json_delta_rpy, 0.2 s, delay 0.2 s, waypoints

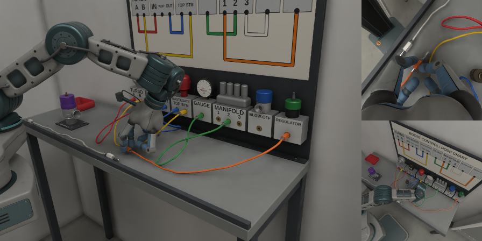R 463 4 23, -32 39 -86, 95 10 -31, 27, tips 0 -25 162, 2 0 152, 0 20 124, -21 0 124. Base. Camera 60 -771 431, 57 74 -36, 78 -63 -5

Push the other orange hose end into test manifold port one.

{"arm": {"position": {"x": 7.3, "y": -10.2, "z": 41.4}, "rotation": {"roll": -2.0, "pitch": -2.5, "yaw": -10.6}, "grip": 0.07, "thumb": {"thumb_x": 0.0, "thumb_y": 9.8, "thumb_z": -3.7}, "index": {"index_x": -1.7, "index_y": 0.0, "index_z": -0.8}, "middle": {"middle_x": 0.0, "middle_y": 0.8, "middle_z": 0.7}, "ring": {"ring_x": 0.2, "ring_y": 0.0, "ring_z": -0.5}}, "base": {"forward": 0.3, "left": 0.0, "turn_left": 0.1}}
